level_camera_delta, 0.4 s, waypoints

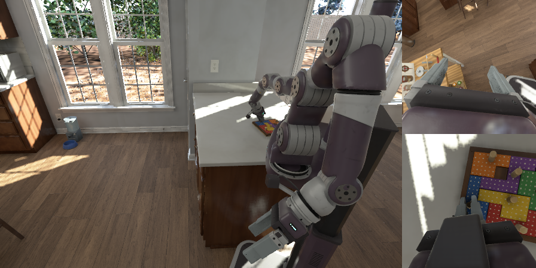R 481 728 1456, 46 82 34, 59 0 -81, 13. L 129 462 292, -68 73 -8, 33 40 85, 94. Base. Camera 769, 1 51 86, 100 -1 0

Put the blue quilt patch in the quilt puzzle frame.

R500502499500499500515 L500500499500500500500 B499499500
